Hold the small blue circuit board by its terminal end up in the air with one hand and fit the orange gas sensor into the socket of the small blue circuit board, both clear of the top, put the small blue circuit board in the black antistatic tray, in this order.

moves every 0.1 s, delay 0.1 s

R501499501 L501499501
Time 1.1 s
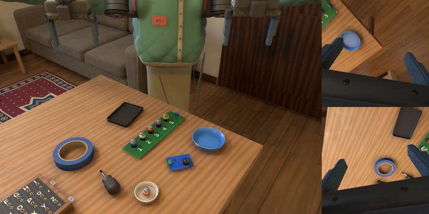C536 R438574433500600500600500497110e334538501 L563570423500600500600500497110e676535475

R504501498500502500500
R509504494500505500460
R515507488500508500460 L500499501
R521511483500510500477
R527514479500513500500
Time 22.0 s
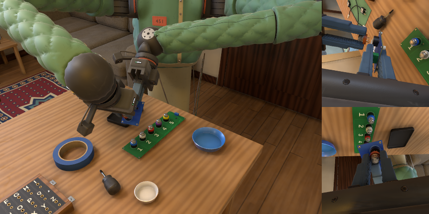C536 R478601382517581555404500529018e387534447 L482603389477558422517582555010e619549430

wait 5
R502498501
hold
hold
hold
R501499502
R500500503499499500500
hold
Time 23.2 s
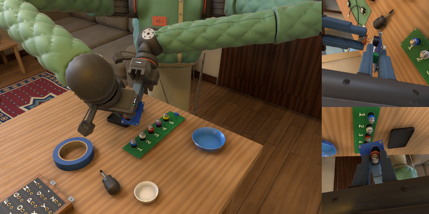C536 R479601382517582555404500529018e387534447 L482603389477558422517582555010e619549430

R501500502
R502501502
R502501503
R501501504
R502503504
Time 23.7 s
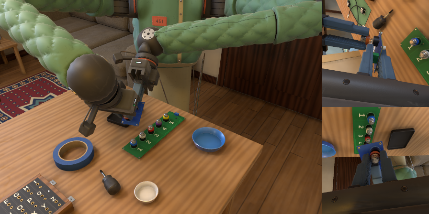C536 R479602383516582555404500528018e386534447 L482603389477558422517581556010e619550430

R502504505501500500500
R502506506
R503506507501500500500
R503507508502500500500
R503508508
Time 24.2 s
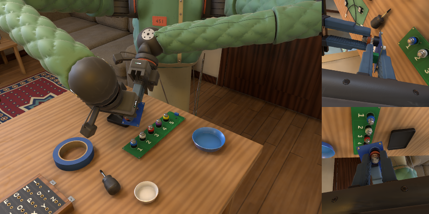C536 R479604384516582555404500528018e386535447 L482604389477560423518580557010e619549430

R503509508502500499500
hold
hold
hold
R502501504499499501500
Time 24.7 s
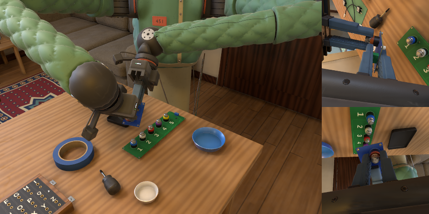C536 R479606385518580557404500529018e386537446 L483604390477560424518580558010e619549430

R501498501
R500495499498500501500
R500494498
R500495500
hold
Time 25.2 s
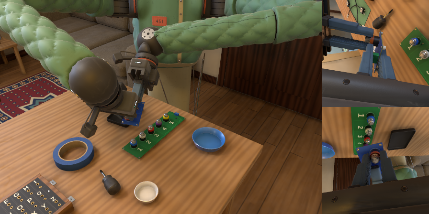C536 R479604384516582555404500528018e386535447 L482603389477558422517581556010e619549430

hold
R501498501500500500540
R501498502500500500540
R503496506500500500540
R506493510500500500525
